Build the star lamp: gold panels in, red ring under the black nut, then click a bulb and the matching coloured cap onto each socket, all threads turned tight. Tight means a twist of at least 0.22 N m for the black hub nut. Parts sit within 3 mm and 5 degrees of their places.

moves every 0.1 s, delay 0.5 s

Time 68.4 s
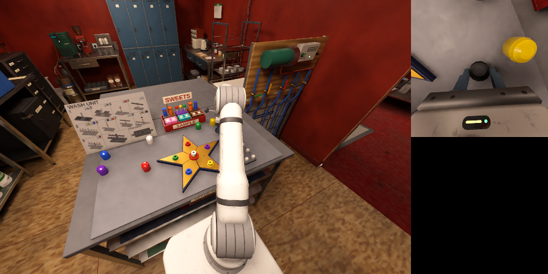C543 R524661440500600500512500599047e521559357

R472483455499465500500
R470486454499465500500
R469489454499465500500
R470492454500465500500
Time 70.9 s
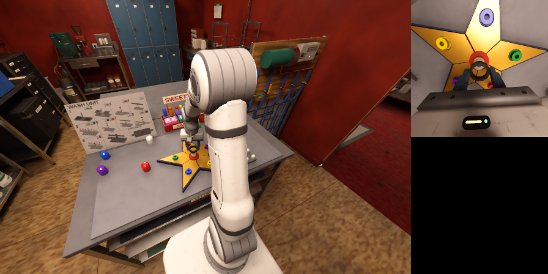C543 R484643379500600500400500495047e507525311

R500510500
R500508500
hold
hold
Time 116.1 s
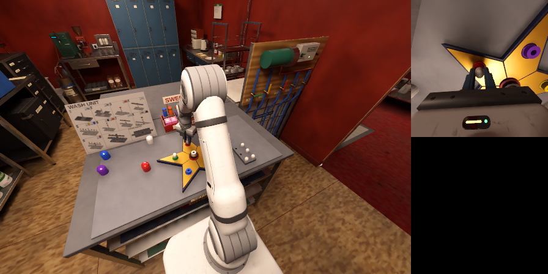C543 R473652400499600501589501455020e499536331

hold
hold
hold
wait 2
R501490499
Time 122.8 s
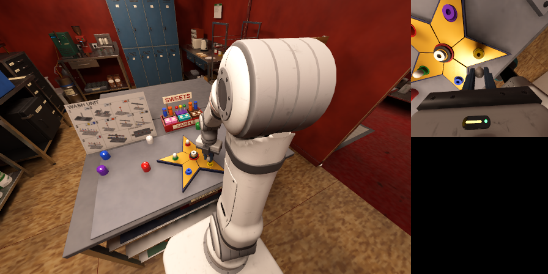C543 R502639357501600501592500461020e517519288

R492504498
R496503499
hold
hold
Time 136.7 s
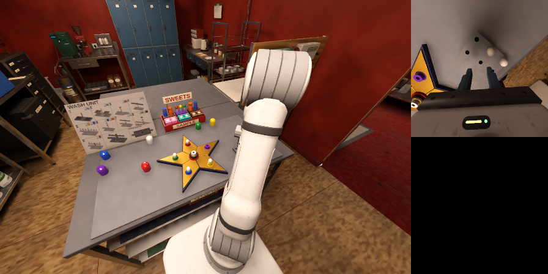C543 R555645382499600500593501462034e531526313

hold
R500501500
hold
hold
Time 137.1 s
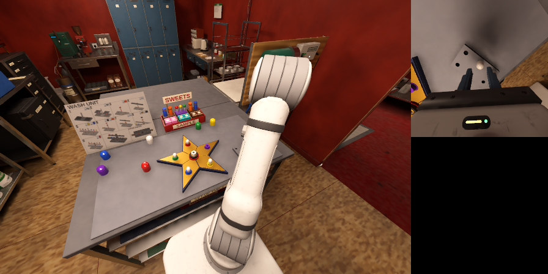C543 R563648386500600500593500462034e536529319

hold
R499508500
R499516500
R499519500
R500515500500500500490
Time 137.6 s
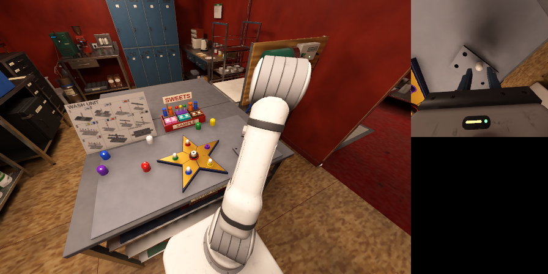C543 R564648386500600500593500462034e536530320

R500511499
R500508500
R500504500
hold
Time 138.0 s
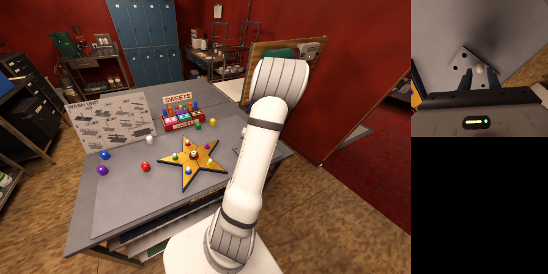C543 R564653386500600500593500462034e537531321

hold
R500500500500500500486
hold
hold
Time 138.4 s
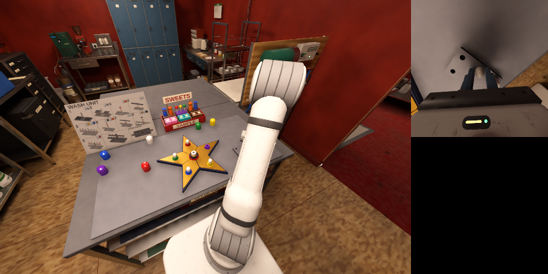C543 R563657386500600500593500462024e538532324

hold
hold
hold
R500492500
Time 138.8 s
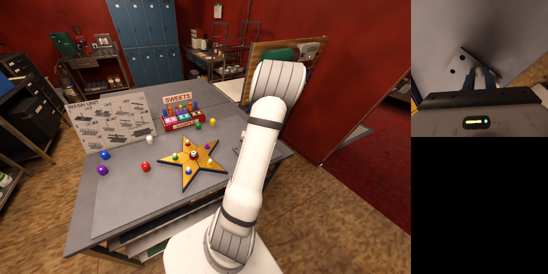C543 R563657386500600500593500462020e538532325

R498483500
R488473501
R476468503
R462470506
R453477506
R448485506
R446489507
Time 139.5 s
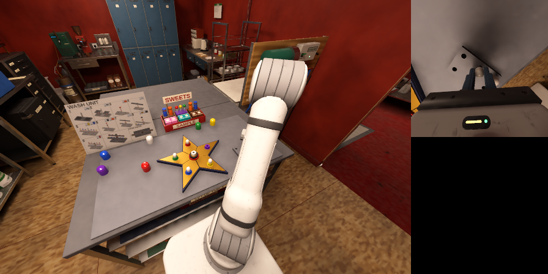C543 R563654386500600500593500462020e537531323

R445492507
R445494507
R445497507
R446499507
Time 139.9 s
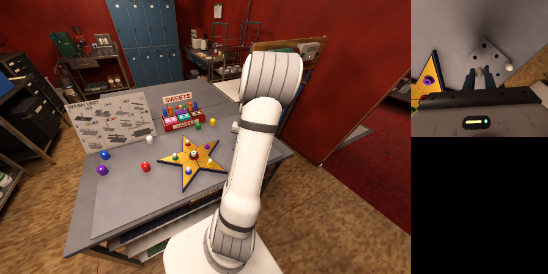C543 R547642388501600500593500462020e530527316

R453502506
R462504505
R475505503
R484505502
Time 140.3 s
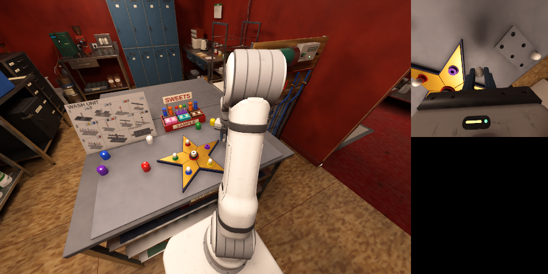C543 R525639391501600500593500462020e522526315

R492504501
hold
R499501500
hold
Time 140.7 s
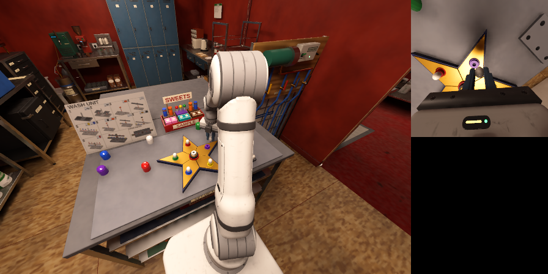C543 R507640394501600500593500462020e515527317

hold
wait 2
R501508499
R501517499
R501521499
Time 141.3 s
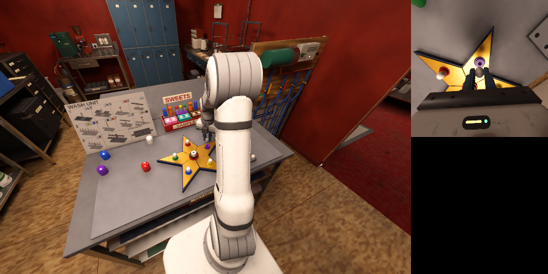C543 R504641394500600500593500462020e513528319

R500518500
R500515500
R500515500
R500516500
R500516500
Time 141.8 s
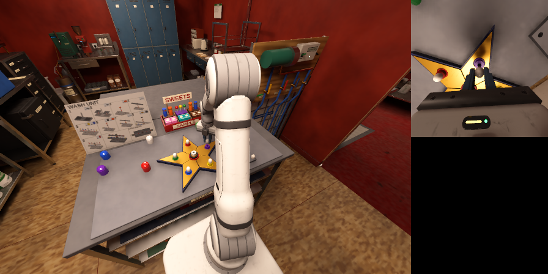C543 R504646394500600500593500462020e513528320

R500516500
hold
hold
hold
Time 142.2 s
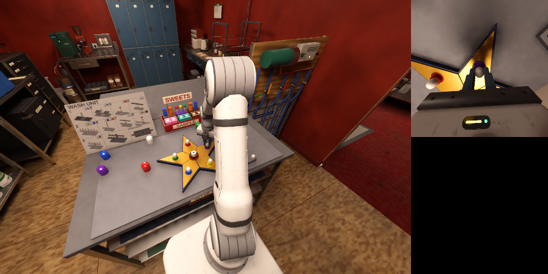C543 R504651394500600500593500462020e512530324

R500508499
R500502499
R500499499
R500497499
hold
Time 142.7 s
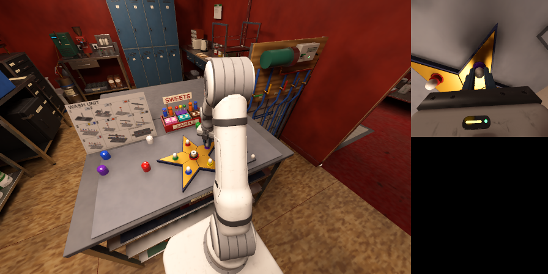C543 R504652395500600501593500462020e512531326

hold
R500497499499500500511
hold
hold
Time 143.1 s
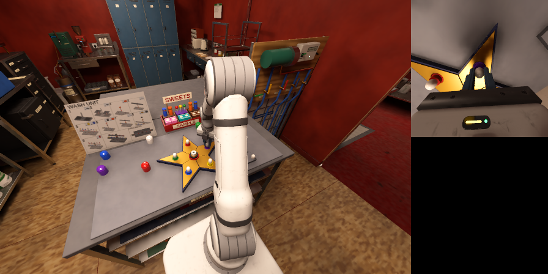C543 R504652394500600501593500462020e512531324

hold
hold
hold
hold
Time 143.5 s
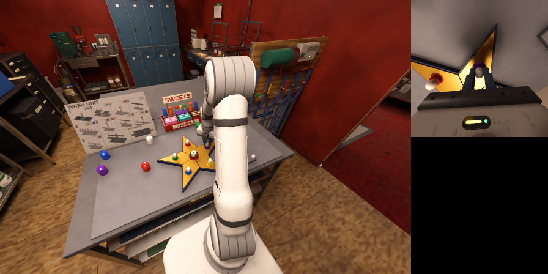C543 R504652394500600501593500462024e512531324

R502489500
R506479499
R521476493
R538483488500500500503
R550490486
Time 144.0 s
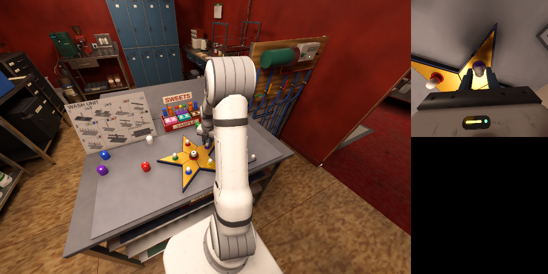C543 R504651394500600500593500462031e512530324

R554495485
R555499484
R556501484
R556503484
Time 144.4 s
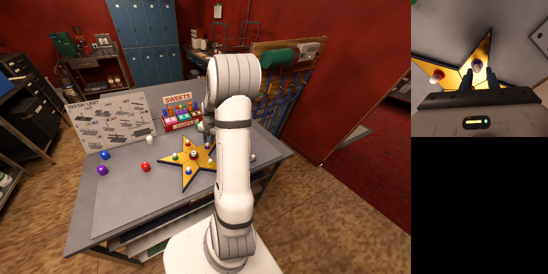C543 R507645393500600500593500463031e515528320

R556504484
R556506484
R554507484
R547508487
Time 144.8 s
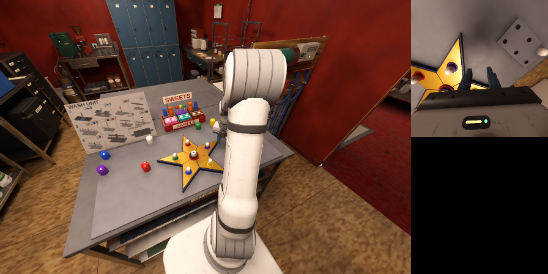C543 R525642387500600500593501462034e522525314

R537508490
R526508493
R516507495
R508505497
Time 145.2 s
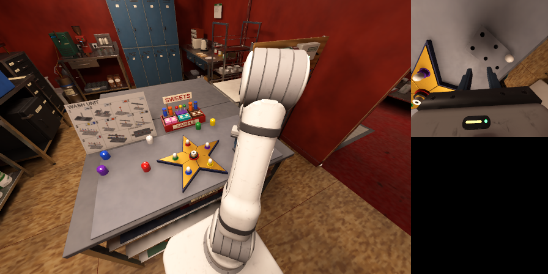C543 R551644380499600500593501462034e530525311

R503503499
hold
hold
R500500500
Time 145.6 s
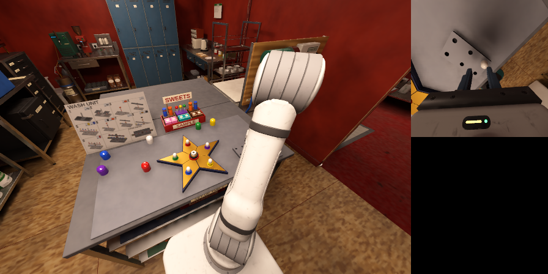C543 R566647375499600500593501462034e536526312

hold
hold
R501508500
R501516500
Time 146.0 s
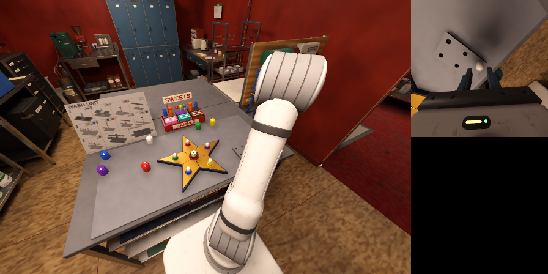C543 R569648375500600500593500462034e537527313

R501519500
R500515501500500500490
R500511500
R500508500
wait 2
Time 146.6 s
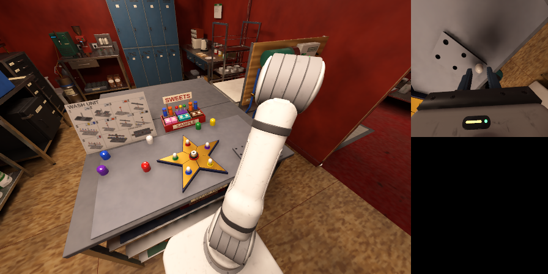C543 R569653375500600500593500462034e538528315

hold
R500500500500500500486
hold
hold
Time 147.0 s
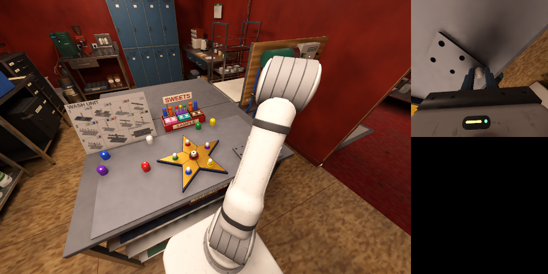C543 R569657375500600500593500462024e540530318

hold
hold
hold
R500492500
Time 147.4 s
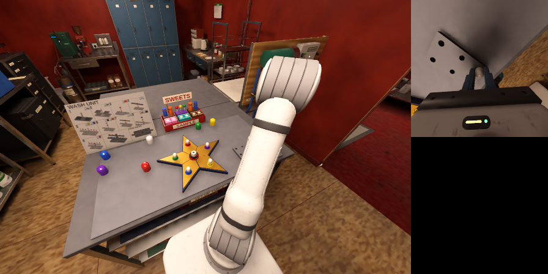C543 R569657375500600500593500462020e540530318

R498483500
R488472500
R475466500
R461468501
R452474500
R447481500
R446485501
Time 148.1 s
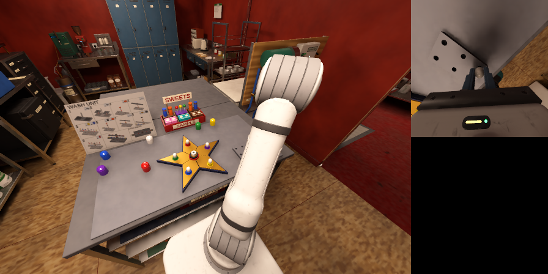C543 R568653375500600500593500462020e539529316

R444488501
R444490501
R443492500
R443494501
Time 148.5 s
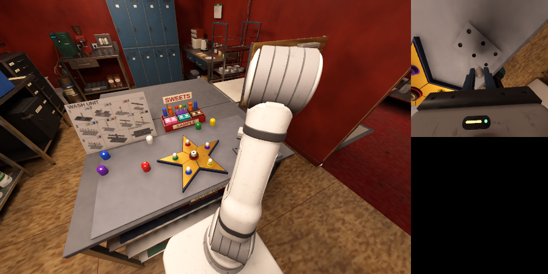C543 R552641375501600500593500462020e530524307

R443496501
R443497501
R443498501
R444500501
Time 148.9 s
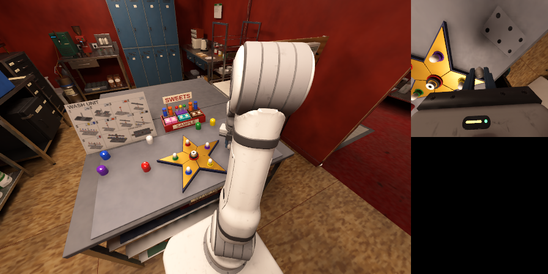C543 R530636375501600500593499462020e522521301

R451502501
R460503501
R473504501
R482505501
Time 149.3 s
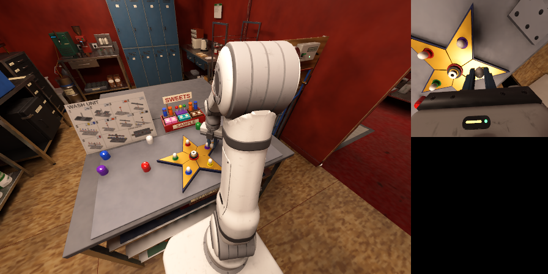C543 R507634376501600500593499462020e517521300

R491503501
R496502500
hold
R500501500
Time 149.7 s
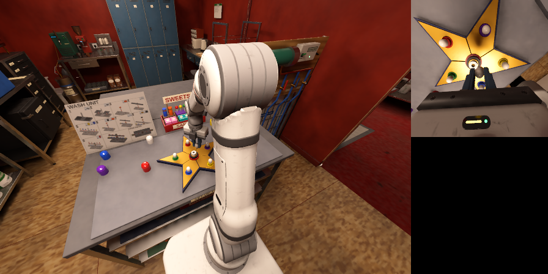C543 R490634376501600500593499462020e511522302

hold
hold
hold
R500508500
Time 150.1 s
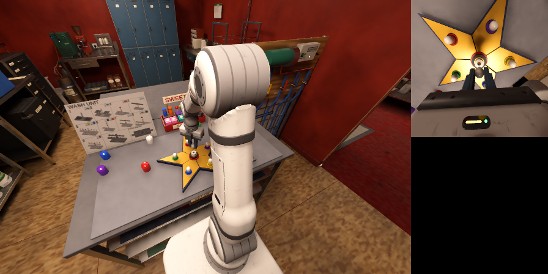C543 R485636376500600500593500462020e509523304

R500515500
R499519501
R500517501
R500516500
R500515499
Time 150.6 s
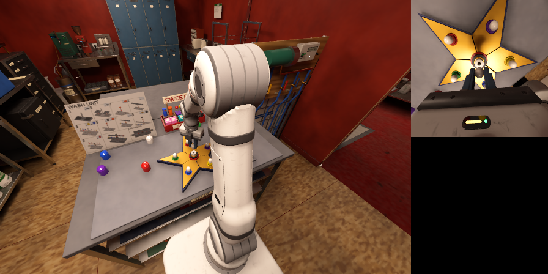C543 R485636376500600500593500462020e509523304

R500515500
R500515500
R500516500
hold
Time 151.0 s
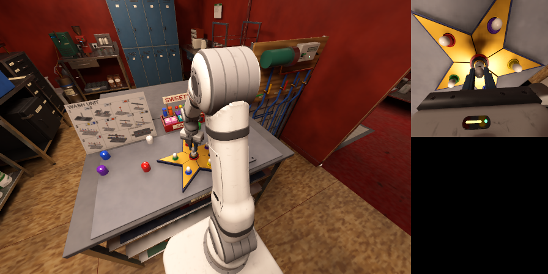C543 R485644376500600500593500462020e508524309

hold
hold
R500507500
R500502500
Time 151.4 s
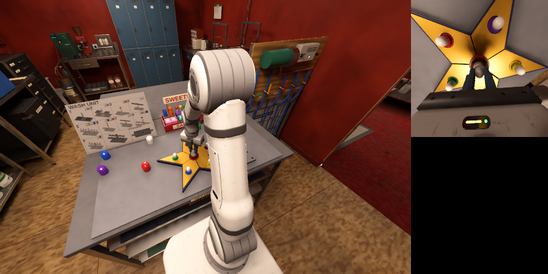C543 R484646377500600500593500462020e507525312

R500499500
R500497500
hold
hold
R500497500499500500511
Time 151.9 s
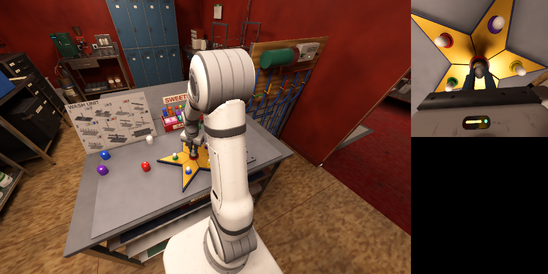C543 R484647377500600501593500462020e507525312

hold
hold
R500498499500500500500
hold
hold
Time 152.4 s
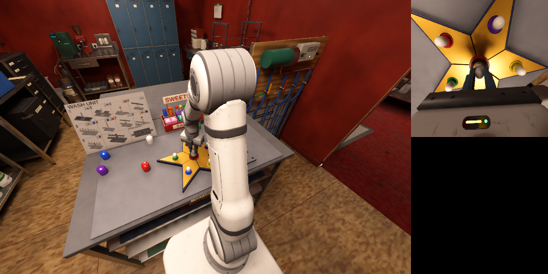C543 R485647376500600500593500462020e507525311

hold
R500489500
R500479503500499500500
R501478517500494500500
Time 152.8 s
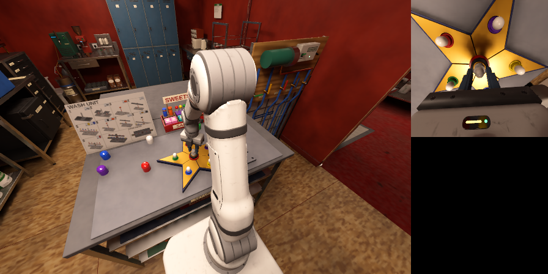C543 R484646376500600500593500462031e507525311

R502485534500489500524
R502493549500485500500
R502498553500484500500
R503501553500484500500
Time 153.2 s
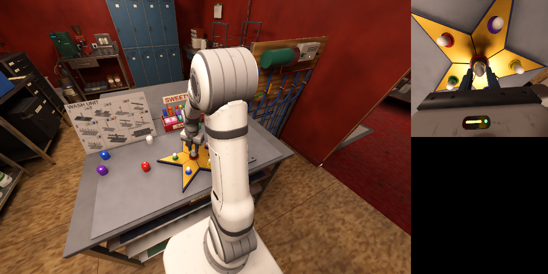C543 R484643376500600500593500463031e507525309

R502504554500484500500
R502506554500484500500
R502507553501483500500
R503507553501484500500
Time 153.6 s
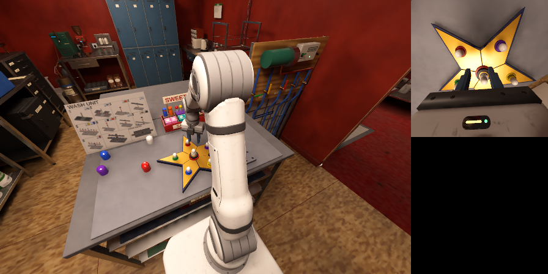C543 R485638391500600500598500478045e507526314

R503508553501484500500
R502511553501484500500
R502513551501484500500
R502514543501486500500
